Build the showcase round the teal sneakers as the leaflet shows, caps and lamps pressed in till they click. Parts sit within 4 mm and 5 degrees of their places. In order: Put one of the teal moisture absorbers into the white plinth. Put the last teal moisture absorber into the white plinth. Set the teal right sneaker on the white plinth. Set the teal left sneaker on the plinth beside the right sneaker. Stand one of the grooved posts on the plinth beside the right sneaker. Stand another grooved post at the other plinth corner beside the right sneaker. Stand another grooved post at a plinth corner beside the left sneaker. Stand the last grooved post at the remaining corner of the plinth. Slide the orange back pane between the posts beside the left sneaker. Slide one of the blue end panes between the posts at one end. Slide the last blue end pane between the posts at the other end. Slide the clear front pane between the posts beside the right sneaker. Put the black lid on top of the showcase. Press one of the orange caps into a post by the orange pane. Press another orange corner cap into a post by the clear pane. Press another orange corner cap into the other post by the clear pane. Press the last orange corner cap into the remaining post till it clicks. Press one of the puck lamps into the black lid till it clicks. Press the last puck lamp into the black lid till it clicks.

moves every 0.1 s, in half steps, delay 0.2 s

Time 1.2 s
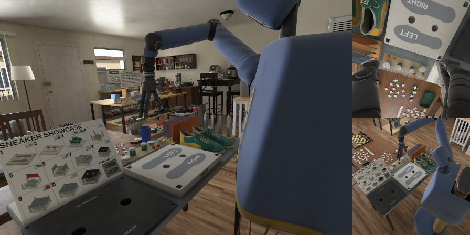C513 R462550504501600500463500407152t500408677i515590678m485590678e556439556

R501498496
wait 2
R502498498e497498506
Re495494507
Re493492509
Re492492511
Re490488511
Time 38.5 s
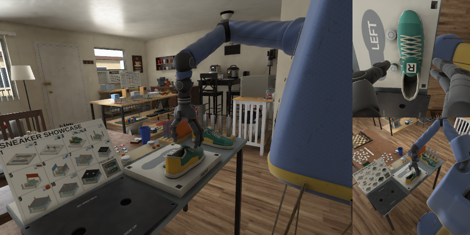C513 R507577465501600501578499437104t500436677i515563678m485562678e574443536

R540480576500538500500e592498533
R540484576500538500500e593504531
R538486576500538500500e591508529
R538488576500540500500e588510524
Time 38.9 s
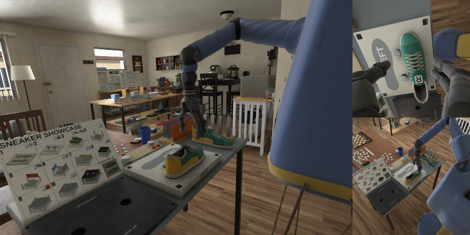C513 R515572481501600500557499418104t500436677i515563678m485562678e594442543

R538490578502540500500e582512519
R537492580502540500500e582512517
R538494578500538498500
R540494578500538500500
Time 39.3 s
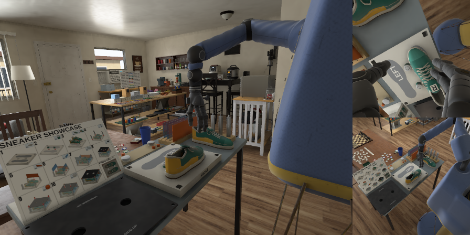C513 R523570498500600499531499405104t500436677i515563678m485562678e612443548

R538494574502538500500
R538496576502538500500e570514506
R538498576502538500500e566512503
R538500576502538500500
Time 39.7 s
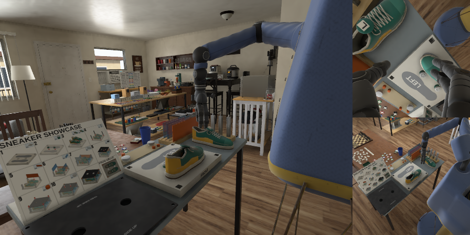C513 R532569516500600499503499400104t500436677i515563678m485562678e629447550

R538500578502540500500
R538504578502540498500
R538506576502538498500e550518501
R538510576502538500500e549518499
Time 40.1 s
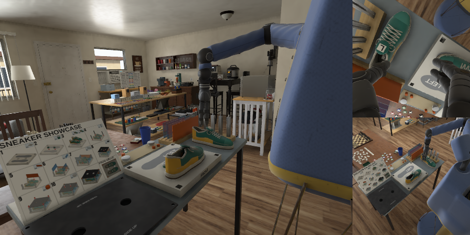C513 R540570533500600499474499403104t500436677i515563678m485562678e642451551

R538516574502538500500e542524500
R532526563502532500500e534524501
R522534547502524500500
R513538524
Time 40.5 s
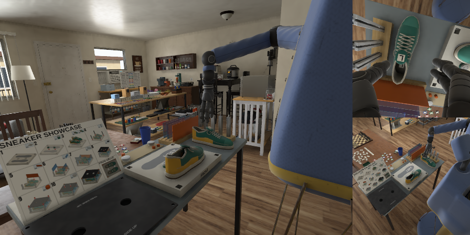C513 R548574549500600499448499414104t500436677i515563678m485562678e651455550

R505536507502504500500
R501522496
R501506496
hold
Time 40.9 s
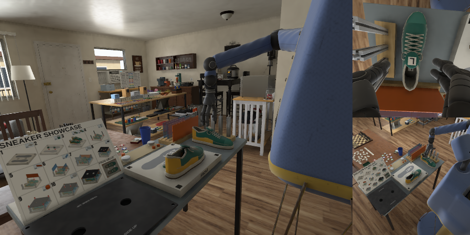C513 R550582554500600500441500419104t500436677i515563678m485562678e652458551

R501498496
hold
hold
hold
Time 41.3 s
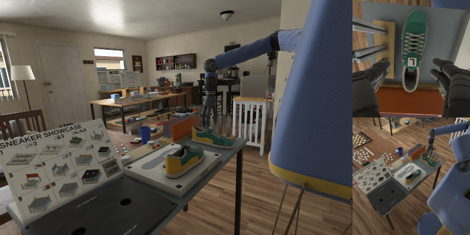C513 R550582554500600500442500419104t500436677i515563678m485562678e652458551

R501522496t500504500i500499500m500499500
R501550496t500510500i500495500m500495500
R501570496t500504500i500497500m500497500e477530507
R501574496t500505500i500496500m500496500e481528505
R501562496t500512499i500490500m500490500e487530504
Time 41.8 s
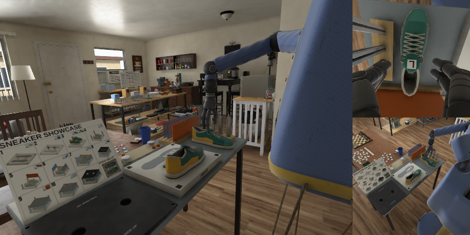C513 R550590554500600500442500419096t500442677i515560678m485560678e649462552

R501548494500500500500t500498500i500498500m500498500e495542505
R499532496t500505500i500492500m500493500e503544505
R502530498t500492500i500504500m500504500
R502516498
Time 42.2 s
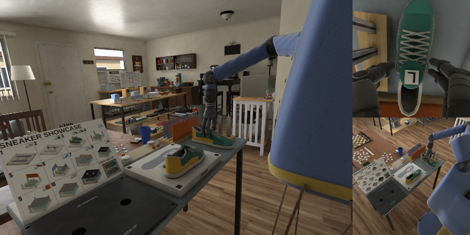C513 R550603554501600500442500419085t500446676i515554678m485554678e647469553

R498500498
hold
hold
Rt500505500i500496500m500496500
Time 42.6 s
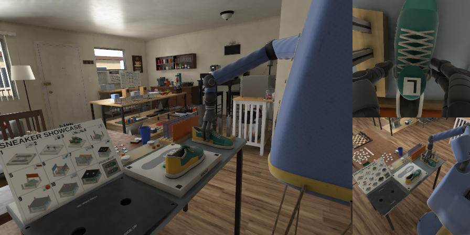C513 R550606554500600500442500419093t500441676i515557678m485557678e647471553

Rt500506500i500495500m500495500
Rm500495500
Rt500505500i500495500m500495500
Rt500505500i500495500m500495500
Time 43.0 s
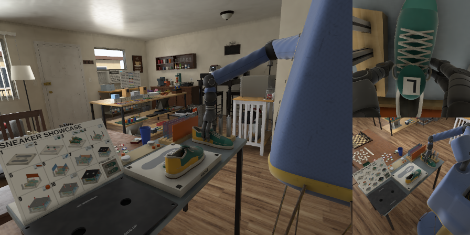C513 R550606554500600500442500419085t500446676i515553678m485553678e647471553

Rt500505500i500495500m500495500
Rt500505500i500500499m500495500
Rt500505500i500501500m500495500
Rt500500501i500499500m500499500
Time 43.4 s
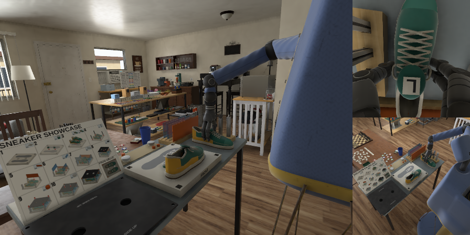C513 R550606554500600500442500419074t500453677i515551678m485548678e647471553

Rt500510499i500491500m500492499
Rt500521496i500482498m500483497
Rt500530493i500476497m500476496
R500494498
R501472496t500530492i500475496m500475495
R501446496
R495424491500498500500m500475496
